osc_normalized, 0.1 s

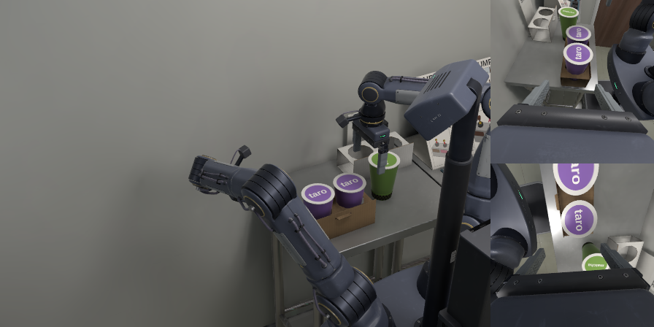R 375 -109 219, 1 0 -100, 100 -10 1, 110. L 439 174 177, -8 -78 -61, -100 10 0, 90. Base. Camera -767 860 1283, 72 -37 -58, -50 -87 -6

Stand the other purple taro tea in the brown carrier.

[-0.020, -0.027, 0.018, 0.000, 0.000, 0.000, -1.00, 0.000, 0.000, 0.000, 0.000, 0.000, 0.000, -0.99, 0.000, 0.000, 0.000]
